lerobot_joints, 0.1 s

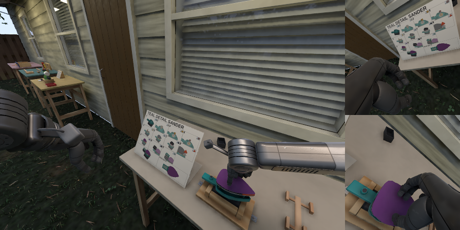R joints 109 48 -113 121 63 -88 114, 449 -233 153, -5 4 -100, 77 -63 -6, 35, tips 15 22 125, 24 72 125, 6 72 125, -10 40 66, -21 39 59. L joints 115 68 -82 133 86 -85 56, 372 222 323, 0 0 -100, -98 18 0, 19, tips 15 -30 124, 24 -63 125, 7 -64 125, -10 -41 66, -21 -39 60. Torso joints 293. Base. Camera 104 0 613, 89 -1 -46, -1 -100 0
{"right_j1.pos": 108.8, "right_j2.pos": 48.1, "right_j3.pos": -113.3, "right_j4.pos": 120.5, "right_j5.pos": 62.6, "right_j6.pos": -87.7, "right_j7.pos": 113.8, "right_grip.pos": 37, "right_thumb_x.pos": 15.0, "right_thumb_y.pos": 21.8, "right_thumb_z.pos": 124.5, "right_index_x.pos": 23.8, "right_index_y.pos": 72.2, "right_index_z.pos": 125.5, "right_middle_x.pos": 6.0, "right_middle_y.pos": 72.2, "right_middle_z.pos": 125.2, "right_ring_x.pos": -10.2, "right_ring_y.pos": 40.3, "right_ring_z.pos": 66.0, "right_little_x.pos": -21.3, "right_little_y.pos": 39.4, "right_little_z.pos": 59.5, "left_j1.pos": 115.4, "left_j2.pos": 67.8, "left_j3.pos": -81.7, "left_j4.pos": 132.8, "left_j5.pos": 85.8, "left_j6.pos": -84.8, "left_j7.pos": 56.2, "left_grip.pos": 20, "left_thumb_x.pos": 15.2, "left_thumb_y.pos": -29.6, "left_thumb_z.pos": 124.3, "left_index_x.pos": 23.9, "left_index_y.pos": -63.2, "left_index_z.pos": 124.9, "left_middle_x.pos": 6.6, "left_middle_y.pos": -63.9, "left_middle_z.pos": 124.8, "left_ring_x.pos": -10.2, "left_ring_y.pos": -40.7, "left_ring_z.pos": 66.3, "left_little_x.pos": -21.4, "left_little_y.pos": -39.2, "left_little_z.pos": 59.6, "t1.pos": 293.3, "forward.pos": 0.0, "left.pos": 0.0, "turn_left.pos": 0.0}

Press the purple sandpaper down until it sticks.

{"right_j1.pos": 109.3, "right_j2.pos": 51.1, "right_j3.pos": -111.9, "right_j4.pos": 121.4, "right_j5.pos": 67.2, "right_j6.pos": -86.8, "right_j7.pos": 111.0, "right_grip.pos": 37, "right_thumb_x.pos": 15.1, "right_thumb_y.pos": 21.5, "right_thumb_z.pos": 124.8, "right_index_x.pos": 23.9, "right_index_y.pos": 72.0, "right_index_z.pos": 125.5, "right_middle_x.pos": 6.0, "right_middle_y.pos": 72.7, "right_middle_z.pos": 125.4, "right_ring_x.pos": -10.4, "right_ring_y.pos": 40.2, "right_ring_z.pos": 65.5, "right_little_x.pos": -21.7, "right_little_y.pos": 39.3, "right_little_z.pos": 58.9, "left_j1.pos": 115.4, "left_j2.pos": 67.8, "left_j3.pos": -81.7, "left_j4.pos": 132.8, "left_j5.pos": 85.8, "left_j6.pos": -84.8, "left_j7.pos": 56.2, "left_grip.pos": 20, "left_thumb_x.pos": 15.3, "left_thumb_y.pos": -29.4, "left_thumb_z.pos": 124.4, "left_index_x.pos": 23.7, "left_index_y.pos": -63.8, "left_index_z.pos": 125.5, "left_middle_x.pos": 6.6, "left_middle_y.pos": -63.9, "left_middle_z.pos": 124.7, "left_ring_x.pos": -10.3, "left_ring_y.pos": -40.9, "left_ring_z.pos": 66.3, "left_little_x.pos": -20.8, "left_little_y.pos": -38.8, "left_little_z.pos": 59.3, "t1.pos": 293.3, "forward.pos": 0.1, "left.pos": 0.0, "turn_left.pos": 0.0}
